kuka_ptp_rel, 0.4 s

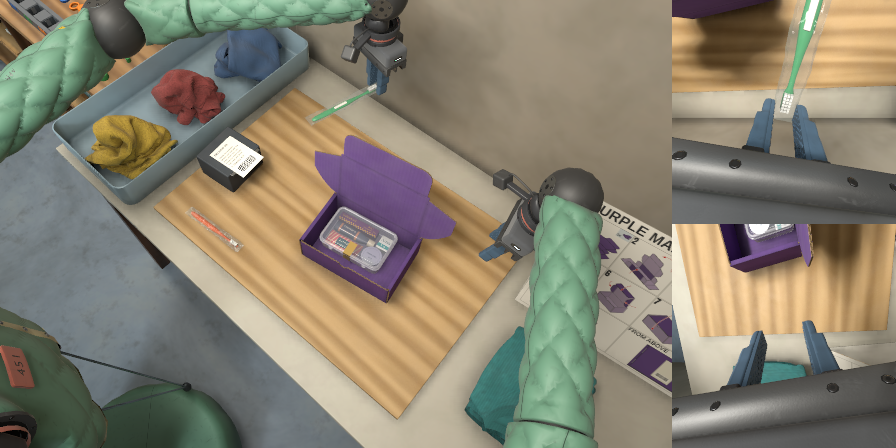R joints 88 52 -86 82 106 -91 -72, 864 -371 262, -16 28 -95, 97 24 -10, 40. L joints 89 18 -80 69 86 -98 40, 952 15 332, -1 -2 -100, 18 98 -2, 21. Torso joints 702. Base. Camera 376 -477 1108, 32 35 -88, 72 -69 -1

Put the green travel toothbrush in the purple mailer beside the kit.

L: PTP_REL {A1 3.05, A2 -1.80, A3 2.48, A4 3.47, A5 3.00, A6 -4.03, A7 -6.29}
L: GRIP(16.3)
